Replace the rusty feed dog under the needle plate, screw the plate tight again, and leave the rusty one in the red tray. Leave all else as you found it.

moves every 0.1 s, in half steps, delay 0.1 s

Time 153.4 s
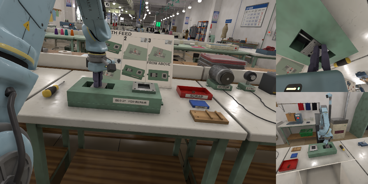C522 R463564406499600500427499432007e459462342

R497500505500614500500
R497500505498618500500
R499500506498616500500
R499500506500616500500
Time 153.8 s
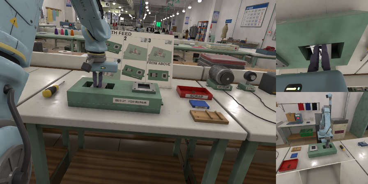C522 R463564406499600500400499503007e453463343

R501500506500616500500
R503500505500614500500e453512511
R503500505500618500500
R505500505500618500500
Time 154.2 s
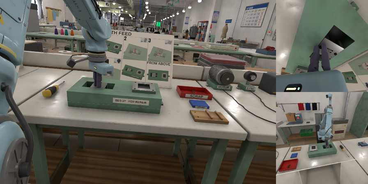C522 R463564407500600500448500585007e441465345

R505500503500616500500
R505500503500614500500
R504500501500614500500
R506500501500618500500
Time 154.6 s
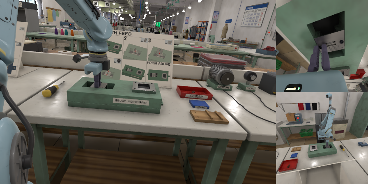C522 R464564407500600499533501594007e431470347

R506500499500616500500
R503500497500618500500
R503502497500616500500
R503502495500618500500e444546515
